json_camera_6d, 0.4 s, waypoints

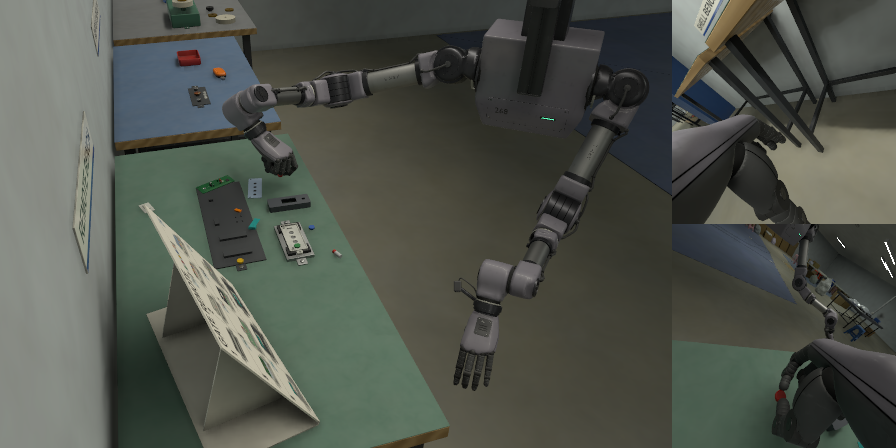R -157 -135 1684, 0 82 57, 93 22 -30, 3, tips 15 32 109, 22 56 110, 5 45 65, -12 42 57, -27 39 52. L 312 334 1416, 0 82 57, 40 -52 75, 96, tips 15 12 123, 26 -105 124, 5 -106 125, -16 -106 122, -40 -102 103. Base. Camera 1673, 0 -82 -57
{"right": {"position": [-0.157, -0.135, 1.684], "rotation": [0.374, -0.531, 0.760, 0.927, 0.219, -0.304], "gripper": 0.003, "thumb": [0.015, 0.032, 0.109], "index": [0.022, 0.056, 0.110], "middle": [0.005, 0.045, 0.065], "ring": [-0.012, 0.042, 0.057], "little": [-0.027, 0.039, 0.052]}, "left": {"position": [0.312, 0.334, 1.416], "rotation": [-0.916, -0.230, 0.330, 0.402, -0.518, 0.755], "gripper": 0.096, "thumb": [0.015, 0.012, 0.123], "index": [0.026, -0.105, 0.124], "middle": [0.005, -0.106, 0.125], "ring": [-0.016, -0.106, 0.122], "little": [-0.040, -0.102, 0.103]}, "base": [0.000, 0.000, 0.000]}

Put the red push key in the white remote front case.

{"right": {"position": [-0.145, -0.109, 1.621], "rotation": [0.728, -0.388, 0.564, 0.685, 0.419, -0.596], "gripper": 0.000, "thumb": [0.016, 0.037, 0.107], "index": [0.022, 0.052, 0.108], "middle": [0.005, 0.045, 0.065], "ring": [-0.011, 0.041, 0.058], "little": [-0.027, 0.038, 0.053]}, "left": {"position": [0.312, 0.334, 1.416], "rotation": [-0.916, -0.231, 0.329, 0.402, -0.518, 0.755], "gripper": 0.096, "thumb": [0.015, 0.012, 0.123], "index": [0.026, -0.105, 0.124], "middle": [0.005, -0.106, 0.125], "ring": [-0.016, -0.106, 0.122], "little": [-0.040, -0.102, 0.103]}, "base": [0.000, 0.000, 0.000]}
